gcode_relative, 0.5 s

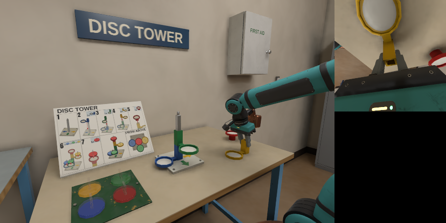R 372 9 53, 4 -34 -94, 99 12 0, 29. Camera -235 631 369, 93 -31 -18, -32 -95 -2

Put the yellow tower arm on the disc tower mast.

G91 G1 X5.3 Y23.3 Z32.2 A0.0 B0.2 C12.3 S14.6
